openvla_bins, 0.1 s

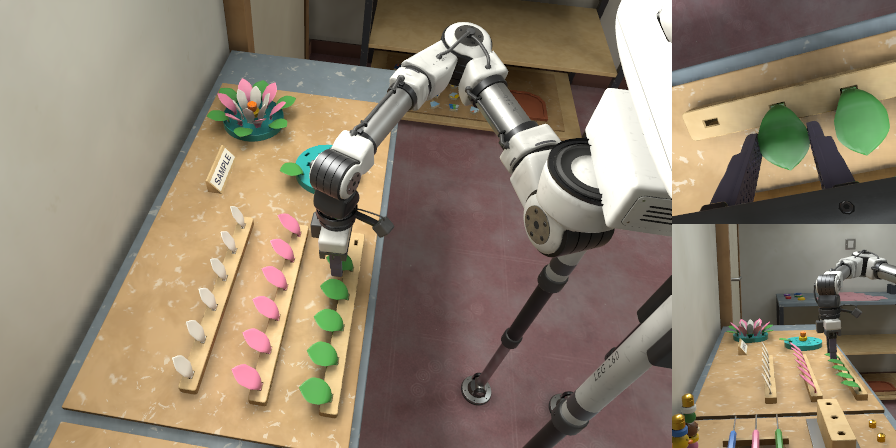R 6 67 987, 3 64 76, -16 76 -63, 41. Base. Camera 1652, 4 -64 -77

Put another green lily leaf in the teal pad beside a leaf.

128 126 126 128 128 128 87 128 128 128
